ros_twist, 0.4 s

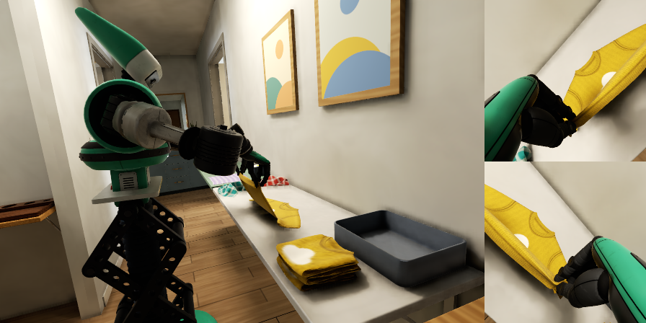R 429 -64 174, -4 -3 -100, 97 26 -4, 0, tips 13 40 124, 22 50 126, 3 52 125, -12 47 122, -28 49 109. L 424 161 175, -4 1 -100, -97 24 4, 0, tips 15 -37 125, 22 -50 126, 2 -47 124, -12 -47 122, -28 -49 109. Base. Camera 140 -914 408, 26 95 -16, 96 -28 -9

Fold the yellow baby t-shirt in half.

right_twist: {linear: {x: 0.000, y: 0.000, z: 0.009}, angular: {x: -0.01, y: 0.00, z: 0.00}}
right_gripper: {position: 0.000}
right_thumb: {thumb_x: 0.000, thumb_y: 0.000, thumb_z: 0.000}
right_index: {index_x: 0.000, index_y: 0.000, index_z: 0.000}
right_middle: {middle_x: 0.000, middle_y: 0.000, middle_z: 0.000}
right_ring: {ring_x: 0.000, ring_y: 0.000, ring_z: 0.000}
right_little: {little_x: 0.000, little_y: 0.000, little_z: 0.000}
left_twist: {linear: {x: -0.001, y: -0.001, z: 0.009}, angular: {x: 0.00, y: 0.01, z: 0.00}}
left_gripper: {position: 0.000}
left_thumb: {thumb_x: 0.000, thumb_y: 0.000, thumb_z: 0.000}
left_index: {index_x: 0.000, index_y: 0.000, index_z: 0.000}
left_middle: {middle_x: 0.000, middle_y: 0.000, middle_z: 0.000}
left_ring: {ring_x: 0.000, ring_y: 0.000, ring_z: 0.000}
left_little: {little_x: 0.000, little_y: 0.000, little_z: 0.000}
cmd_vel: {linear: {x: 0.000, y: 0.000}, angular: {z: 0.000}}
